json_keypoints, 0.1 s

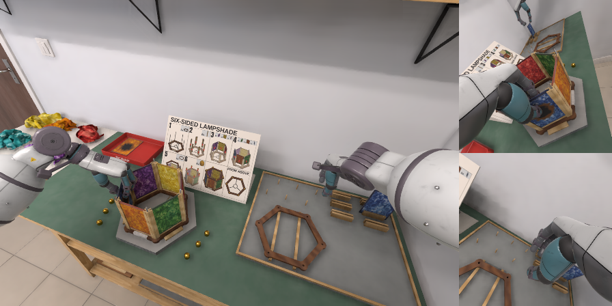R 629 -574 218, 10 -3 -99, 97 -22 10, 35, tips 21 30 153, 34 86 155, 9 85 155. L 547 112 155, 2 -8 -100, -31 95 -8, 0, tips 22 -47 153, 34 -67 154, 9 -66 155. Base. Camera 105 -287 723, 78 7 -62, 12 -99 5
{"right": {"points": [616.7, -570.6, 337.7, 602.4, -567.9, 215.5, 655.4, -579.9, 221.2], "thumb": [21.2, 30.5, 153.2], "index": [33.9, 85.5, 154.6], "middle": [9.2, 85.5, 154.8]}, "left": {"points": [544.8, 121.7, 274.6, 544.3, 121.4, 154.2, 550.6, 102.5, 155.8], "thumb": [21.6, -47.3, 152.8], "index": [33.7, -66.7, 153.7], "middle": [9.0, -66.3, 154.8]}, "base": [0.0, 0.0, 0.000]}

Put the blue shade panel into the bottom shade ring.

{"right": {"points": [628.3, -621.3, 334.0, 614.7, -618.9, 211.7, 667.7, -631.1, 217.8], "thumb": [21.4, 29.9, 153.1], "index": [33.9, 85.6, 154.6]}, "left": {"points": [545.0, 121.3, 292.7, 544.5, 121.0, 172.3, 550.8, 102.1, 174.0], "thumb": [23.3, -63.4, 147.3], "index": [32.5, -61.3, 151.6], "middle": [8.0, -57.6, 150.5]}, "base": [0.1, 0.0, 0.000]}
